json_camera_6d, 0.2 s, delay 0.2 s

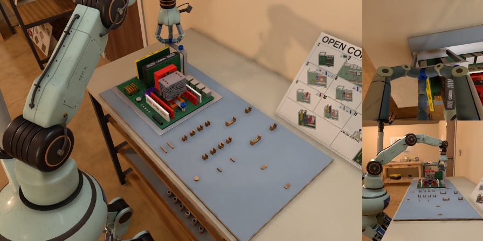R -42 -318 1155, 4 69 72, -1 72 -69, 14, tips 0 -15 131, 13 7 131, -14 7 131. Base. Camera 726, -4 -70 -71
{"arm": {"position": [-0.042, -0.318, 1.155], "rotation": [0.999, -0.019, -0.031, -0.008, 0.720, -0.694], "gripper": 0.014, "thumb": [0.000, -0.015, 0.131], "index": [0.013, 0.007, 0.131], "middle": [-0.014, 0.007, 0.131]}, "base": [0.000, 0.000, 0.000]}

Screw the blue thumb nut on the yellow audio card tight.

{"arm": {"position": [-0.042, -0.320, 1.154], "rotation": [0.976, 0.131, -0.174, -0.215, 0.707, -0.674], "gripper": 0.000, "thumb": [0.000, -0.008, 0.127], "index": [0.001, 0.001, 0.123], "middle": [-0.001, 0.002, 0.122]}, "base": [0.000, 0.000, 0.000]}
